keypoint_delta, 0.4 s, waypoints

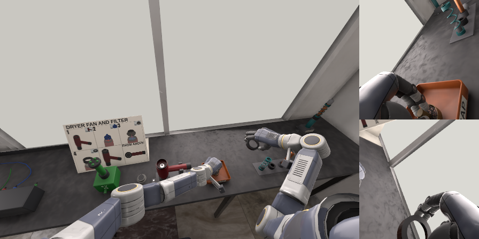R 367 570 417, -2 94 35, -74 -25 62, 52, tips 15 15 124, 24 82 126, 6 82 125, -10 43 56, -22 42 51. L 204 766 376, 19 96 20, -66 27 -70, 5, tips 16 -36 124, 24 -56 125, 7 -57 126, -10 -43 56, -22 -41 51. Base. Camera 811, 0 69 72, 100 0 0

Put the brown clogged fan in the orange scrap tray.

R499499500489497510511504492t502524495i498487499m501487497r500500500l501499500 L500506499497501499503499505t500502500i500497500m500498500r500500500l500500500 B500500500
